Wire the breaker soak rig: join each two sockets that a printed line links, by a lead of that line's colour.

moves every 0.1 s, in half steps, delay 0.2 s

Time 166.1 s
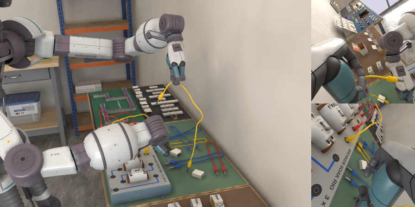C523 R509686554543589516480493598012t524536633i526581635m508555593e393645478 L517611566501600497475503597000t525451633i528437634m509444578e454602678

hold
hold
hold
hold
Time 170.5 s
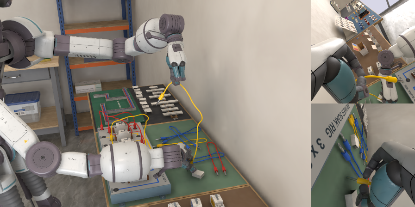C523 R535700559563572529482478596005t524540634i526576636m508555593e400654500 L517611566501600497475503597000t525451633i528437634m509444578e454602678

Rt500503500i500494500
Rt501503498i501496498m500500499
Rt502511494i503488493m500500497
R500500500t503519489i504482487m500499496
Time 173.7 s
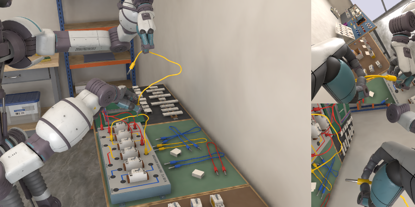C523 R474635570576559528477485596000t523543632i528569635m508555579e369645457 L485585587502600497476504597000t525451633i528437634m509444578e446593702

R409546515499498494500 L458552526
R435576511499498494500 L468566521
R463596508499498494500 L478570516
R484610504500498496500 L485572512
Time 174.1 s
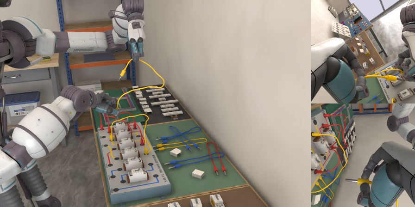C523 R455645574579555527476486596000t523543632i528569635m508555579e353650453 L476596593502600497476503597000t525451633i528437634m509444578e438598713

R496612500500498496500 L491570509500500502500
R498614502 L496560504
R498610502500500498500 L498546504
R498592500e475522513 L500534504
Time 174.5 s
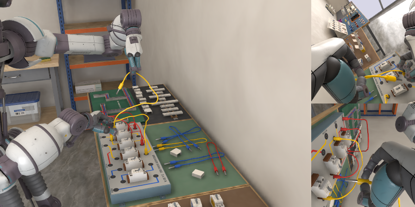C523 R453669575580553528475487596000t523543632i528569635m508555579e342656454 L474611595501600497475503597000t525451633i528437634m509444578e433605718

R498572500e483516510 L500526502
R500540500e493508507 L500512500
R502512500
hold
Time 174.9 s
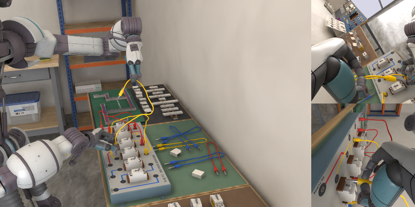C523 R453685575581552528475487596000t523543632i528569635m508555579e338660456 L474617595501600497476503597000t525451633i528437634m509444578e431607719

hold
hold
hold
R500498498
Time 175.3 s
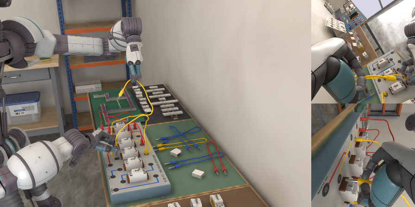C523 R453685575580553528475487596000t522543632i528569635m508555579e338660456 L474617595501600497476503597000t525451633i528437634m509444578e431607719

hold
hold
hold
hold
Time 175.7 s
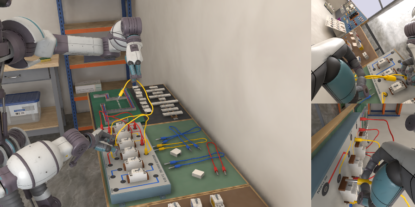C523 R453685574580553528475487596000t522543632i528569635m508555579e338659456 L474617595501600497476503597000t525451633i528437634m509444578e431607719

R500502500
R500506502
R500510502502500500500
R498510502502500498500
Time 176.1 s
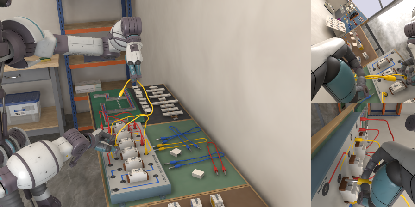C523 R453685574580553528475487596000t522543632i528569635m508555579e338660456 L474617595501600497476503597000t525451633i528437634m509444578e431607719

R498510502
R498512502
R500512500
R500512500
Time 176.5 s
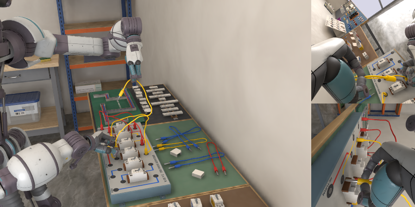C523 R453687575581552528475487596000t522543632i528569635m508555579e338660456 L474617595501600497476503597000t525451633i528437634m509444578e431607719

R500512500
R498512500
R500510500
R500506500
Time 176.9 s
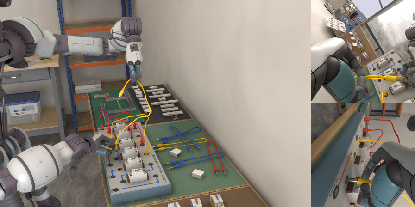C523 R452690575581552528475487596000t522543632i528569635m508555579e337660456 L474617595501600497476503597000t525451633i528437634m509444578e431607719

hold
hold
R500508500
R500516500
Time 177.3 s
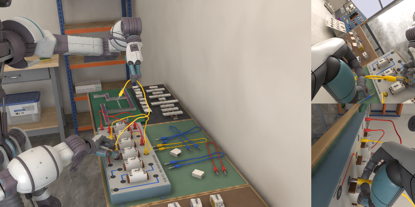C523 R453691575581552528475487596000t522543632i528569635m508555579e337661456 L474617595501600497476503597000t525451633i528437634m509444578e431607719

R500524500
R500530500
R500530500
R500536500
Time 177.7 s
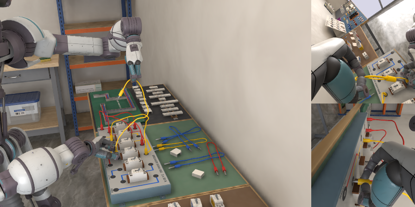C523 R453693575581551528475487596000t521543632i528569634m508555579e337661457 L473616595501600497476503597000t525451633i528437634m509444578e431607719

R500536500
R500524502
R500522502
R500520502
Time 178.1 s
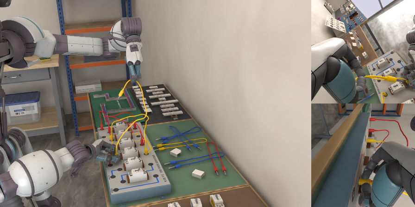C523 R452697575581551528475486596000t520544631i528569634m508555579e337661457 L473617595501600497476503597000t525451633i528437634m509444578e431607719

R500512502
R500504502
hold
R500504502 L500496500
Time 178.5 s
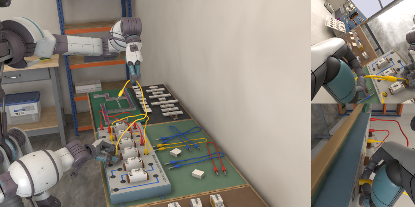C523 R452697575581552528475486596000t520543632i528569634m508555579e337661457 L474617595500600497476503597000t525451633i528437634m509444578e431607719

R500504502500500498500
hold
hold
R500502502t505516492i502485491
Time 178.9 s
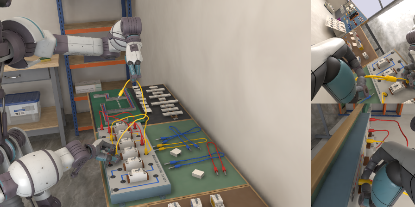C523 R452697575581551528475486596000t520543632i528569634m508555579e337661457 L473616595501600497476503597000t525451633i528437634m509444578e431607719

R498500500t502506498i501494498
R498500500t500499500i499500500
R498498500i499500500
R496484498t500500499i500501499
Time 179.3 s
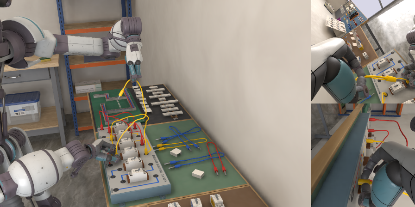C523 R452696575581551528475486596000t520542632i529570635m508555579e337661457 L474616595501600497476503597000t525451633i528437634m509444578e431607719

R492464497t500500499i500501499
R479444494t500498499i500503499
R469428493500500502500t501493500i499509500m500499504
R471412493499502508500t502494501i498509501m500499508e490486485
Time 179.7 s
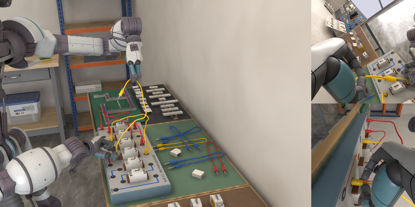C523 R450689574581551528475487596002t520541632i528571634m508555579e335659455 L474616595501600497476503597000t525451633i528437634m509444578e431607719

R480402498497502512500t503496502m500498509e511488493
R492400505496502517500m500500508e538488498
R503398510496502520500t502500501m500500506e565486504
R507396513496500522500m500501504e581480508
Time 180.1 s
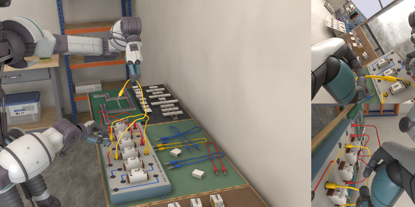C523 R445669574577558526477487596011t523535633i526580635m508554588e338656452 L473616595501600497476503597000t525451633i528437634m509444578e431607719

R509396513496500522500e591472509
R511394513496502522500m500500501e600464512
R509398513496502524500m500500501e602460516
R516398519496502522500
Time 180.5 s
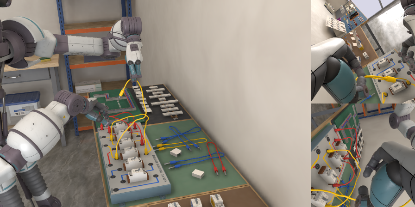C523 R446647576566571524480486597012t524535633i526580635m508554592e357650454 L474617595501600497476503597000t525451633i528437634m509444578e431607719

R527404527498502518500
R542422540497500514500
R553440547499500510500
R551458543
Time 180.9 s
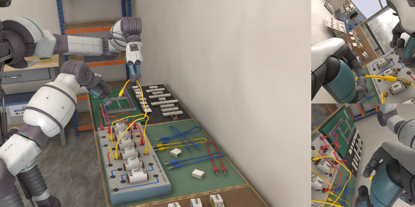C523 R451627582556580521483486598012t524535633i526580635m508554593e380640461 L474616595501600497476503597000t525451633i528437634m509444578e431607719

R537472532500500502500
R518486516
hold
R498500498
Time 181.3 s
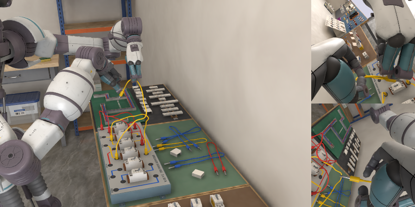C523 R459620589553582521484486598012t524535633i526580635m508554593e393636469 L474617595501600497476503597000t525451633i528437634m509444578e431607719

hold
hold
R500504502
R493514509500500498500
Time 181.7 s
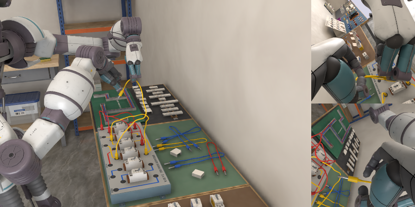C523 R459620589554582521484486598012t524535633i526580635m508554593e392636469 L474616595501600497476503597000t525451633i528437634m509444578e431607719

R487526515
R494536521500500498500
R506538521500500498500
R518530516500500498500
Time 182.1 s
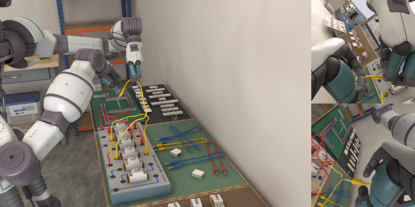C523 R458625592555581521483486598012t524535633i526580635m508554593e391640470 L473616595501600497476503597000t525451633i528437634m509444578e431607719

R521516510
R515506505
R504502500
hold
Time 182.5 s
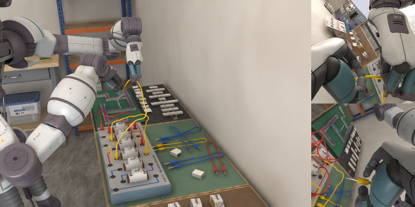C523 R461629594555581521483486598012t524535633i526580635m508554593e392642473 L474617595501600497476503597000t525451633i528437634m509444578e431607719

hold
hold
hold
hold
Rt500504500i500496500
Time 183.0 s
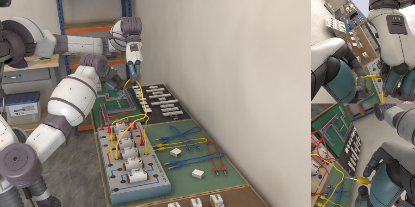C523 R461629594555581521483486598012t524535633i526580635m508554593e391642473 L474616595501600497476503597000t525451633i528437634m509444578e431607719

Rt500505500i500495500
hold
Ri501495500
Rt500502500i501495500
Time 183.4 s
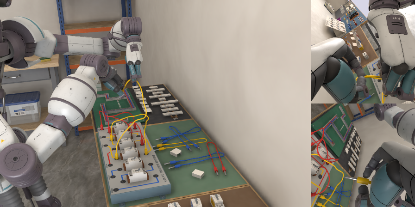C523 R461629594555581521483486598006t524539633i526577635m508554593e391642473 L474617595501600497476503597000t525451633i528437634m509444578e431607719

Ri501495500
Rt500499500i500498500
Rt501507496i501493496m500500498
Rt502516491i503486491m500499496
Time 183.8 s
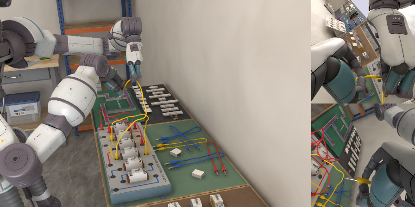C523 R461629594555581521483486598002t524541634i527572636m508554593e391642473 L474617595501600497476503597000t525451633i528437634m509444578e431607719

Rt503522488i504481488
Rm500500496
Rt503520491i503480489m500500496
Rm500500496
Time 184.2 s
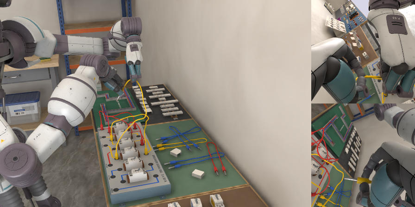C523 R461629594555581521483486598000t524544631i528571634m508553589e391642473 L474617595501600497476503597000t525451633i528437634m509444578e431607719

Rm500500496
Rm500500496
R496500502 L496500500t503482489i504516489m500500502
R492500503m500500496 L490500503t501494495i501503496m500501507
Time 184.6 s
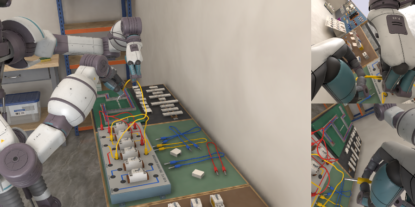C523 R461629594555581521483486598000t524544632i527570635m508554584e391642473 L474617595501600497476503597000t525451633i528437634m509444578e431607719

R484500506 L484500506t500507499i499489500m500501511
R477500506 L477500508t499511500i498485501m499499509
R469500509i504480487m500502499 L469500511t499513502i497484502m499500507
R463500512 L463500512m500501505
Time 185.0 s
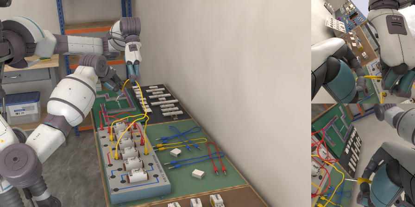C523 R459630595555581521483486598000t524544632i527570635m508554580e391642472 L471617596501600497476503597000t524454632i528431633m509445587e430607721

R452516519503500494500 L485498514t500503501i500498501m500500502
R438542526506500483500 L526494516t500499500m500500502e497490506
R435564529507502473500 L566494518i500502500e508492495
R440572524511502467500 L591488521500500500500
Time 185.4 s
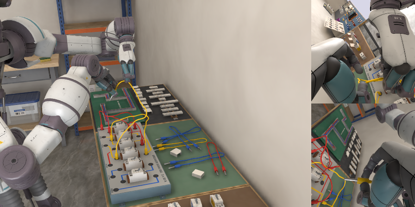C523 R449632598558578522483485597000t524544632i528570635m508556579e385648472 L467616599501600497476503597011t524464633i526420636m509445592e427606724

R454580519513500465500e377588496 L603490526
R465584514510500463500 L607488528
R477594508510500463500 L607490526
R486604503510500463500 L607496522
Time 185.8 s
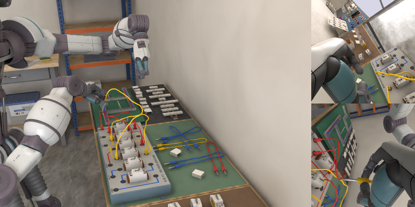C523 R438647604575560527480482596000t523544632i528570635m508556579e360666472 L487614604500600497476503597009t524462633i526421636m508445593e431605720

R492612499509500471500 L599516506500498498500
R496614498506500481500 L591540489
R500604500 L580564472502498498500e527516453
R500586500500500498500 L564580459
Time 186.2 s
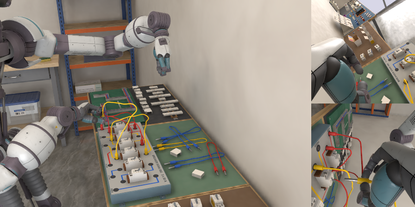C523 R436669605587539530476481595000t523544632i528570635m508556579e337673470 L509616607500600496475504597009t524462633i526421636m508445593e438607710

R502552500 L554584452502498496500
R500522500 L549586449
L549584449500498498500
R500500498 L549586451500498498500
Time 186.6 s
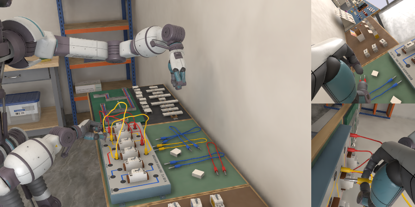C523 R436684605588536530476481595000t523544632i528570635m508556579e334674470 L523632598500600497474503597009t524462633i526421636m508445593e443612699

L551588451
Rt505519491m500500499 L551586451500498498500e518524440
L548588453e514524440
L540592458500498496500e508528443
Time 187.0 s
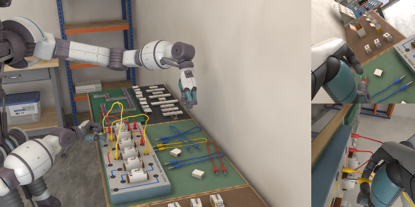C523 R436684605588537530476481595000t523544632i528570635m508556579e334674470 L534651587500600497474503596009t524462633i526421636m508445593e447619685

L531596467500498496500
L518604480
L507612491
L504610498
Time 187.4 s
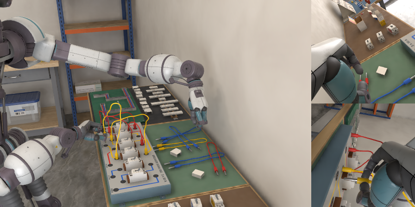C523 R436684605588537530476481595000t524544632i528570635m508556578e334674470 L542671579500600497472503596009t524462633i526421636m508445593e448625673

L502598500
L498582500
L498550498500498498500e493514495
L500520498e498502500
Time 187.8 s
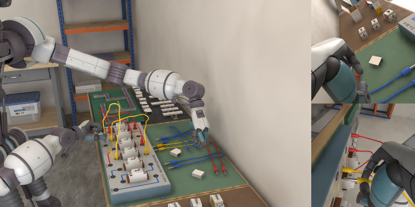C523 R436684605588537530476481595000t524544632i528570635m508556578e334674470 L543694579500600497472503596009t524462633i526421636m508445593e445634668

hold
hold
hold
hold
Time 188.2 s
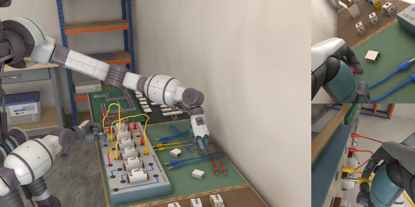C523 R436684605588537530476481595000t524544632i528570635m508556578e334674470 L542698579501600496472504596009t524462633i526421636m508445593e445635668

R500502500
R498506500502500500500
R496510500504500498500
R496512500
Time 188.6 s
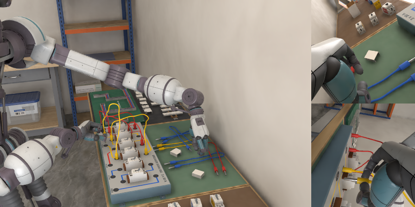C523 R436684605588537530476480595000t524544632i528570635m508556578e333674470 L542698579501600496472504596009t524462633i526421636m508445593e445635668

R498510502502500500500
R498510502502500500500t505519492i504480486
R500512500
R500512500
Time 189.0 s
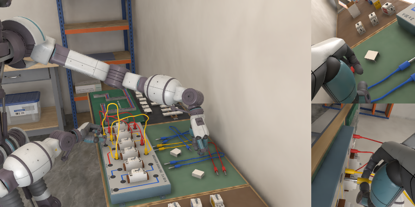C523 R435687605588535531476479595000t524544632i528570635m508556578e332674470 L542698578501600496472504596009t524462633i526421636m508445593e445634668

R500512500
R500512500
R500500500
R500490502
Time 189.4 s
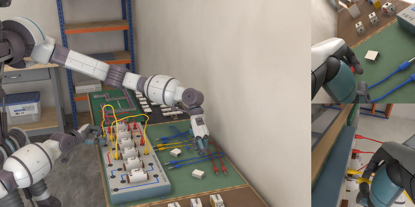C523 R436689605588535531476479595000t525543632i527570634m508556578e332674470 L542698578501600496472504596009t524462633i526421636m508445593e445634668

hold
hold
hold
hold
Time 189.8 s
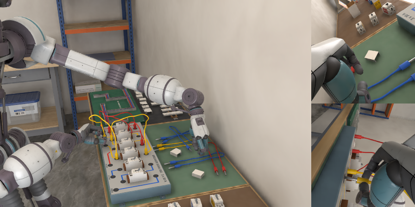C523 R436688605588535531475479595000t525543632i527570634m508556578e332674470 L542698579501600496472504596009t524462633i526421636m508445593e445635668

hold
hold
hold
hold
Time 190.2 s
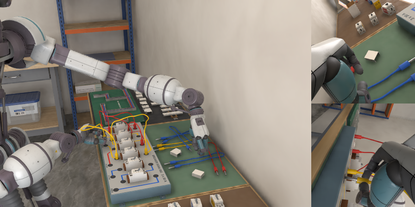C523 R436688605588535531476479595000t525543632i527570634m508556578e332674470 L542698578501600496472504596009t524462633i526421636m508445593e445635668

hold
hold
hold
hold
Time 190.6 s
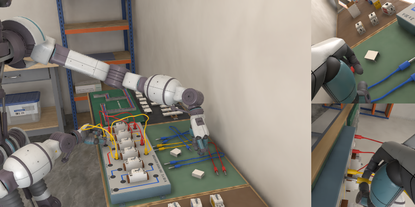C523 R436688605588535531476479595000t525543632i527570634m508556578e332674470 L542698578501600496472504596009t524462633i526421636m508445593e445635668

R500494500
R500488500
R502488504494500497500
R505490506489502495500
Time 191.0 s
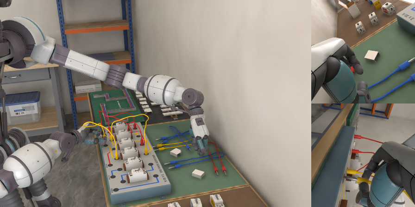C523 R435687605588535531475479595000t525543632i527570634m508556578e332674470 L542698578501600496472504596009t524462633i526421636m508445593e445635668

R503494506492502497500
R500498502
R500498500
hold
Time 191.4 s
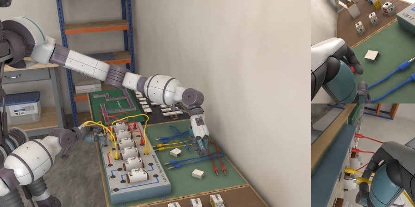C523 R436685606589535528476485596000t526543632i527570634m508556578e332676472 L542698579501600496472504596009t524462633i526421636m508445593e445635668

hold
hold
hold
hold
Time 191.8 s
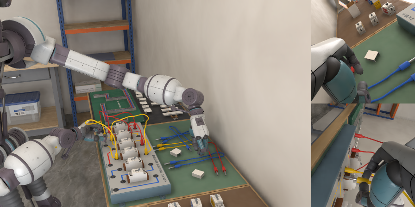C523 R436685606589535528476484596000t526543632i527570634m508556578e332676472 L542698579501600496472504596009t524462633i526421636m508445593e445635668

hold
R500504500
R500508500496498500500
R498510500494498499500
R500508498
R500508500498500500500
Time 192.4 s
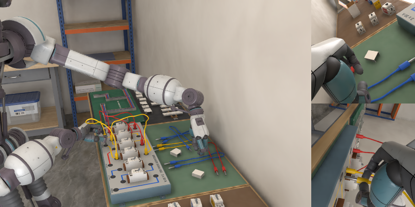C523 R436687606589535528475487596000t526543632i527570634m508556578e333675472 L542698579501600496472504596009t524462633i526421636m508445593e445634668

R500504500
R498504500
R498506500
R500506500
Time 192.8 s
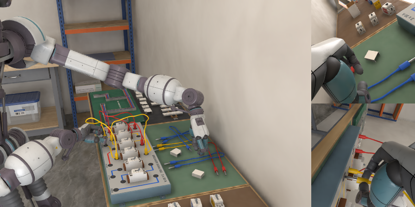C523 R436688606589535528475488596000t525543632i527570634m508556578e333675472 L542698578501600496472504596009t524462633i526421636m508445593e445634668

R500508500
R500510502
R500508502
hold
